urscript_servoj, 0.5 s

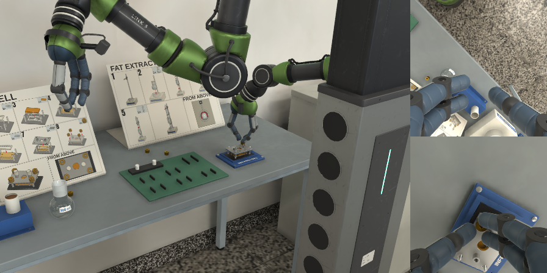R joints -23 -11 86 11 -36 162, 403 -72 61, 0 -1 -100, -83 -55 0, 3, tips 0 -11 145, 12 9 145, -12 10 147. L joints 62 1 128 -39 -108 -129, 190 569 370, 0 0 -100, -67 74 0, 19, tips 0 19 146, 12 -17 146, -12 -17 146. Torso joints 803. Base. Camera -678 854 681, 75 -53 -40, -57 -82 2
servoj([-0.3995, -0.1953, 1.5034, 0.1951, -0.6282, 2.8341]) # right
rq_move(249) # right
set_thumb([0.000, -0.011, 0.145]) # right
set_index([0.012, 0.009, 0.145]) # right
set_middle([-0.012, 0.010, 0.147]) # right
servoj([1.0827, 0.0088, 2.2325, -0.6849, -1.8776, -2.2587]) # left
rq_move(216) # left
set_thumb([0.000, 0.019, 0.146]) # left
set_index([0.012, -0.017, 0.146]) # left
set_middle([-0.012, -0.017, 0.146]) # left
set_torso([0.803])
set_base([0.000, 0.000, 0.0000])

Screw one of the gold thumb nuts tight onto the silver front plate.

servoj([-0.2515, -0.0983, 1.4161, 0.7151, -1.1544, 1.6719]) # right
rq_move(235) # right
set_thumb([0.000, -0.014, 0.145]) # right
set_index([0.012, 0.013, 0.146]) # right
set_middle([-0.012, 0.013, 0.147]) # right
rq_move(215) # left
set_thumb([0.000, 0.019, 0.145]) # left
set_index([0.012, -0.017, 0.145]) # left
set_middle([-0.012, -0.017, 0.145]) # left
set_base([0.000, 0.000, -0.0006])
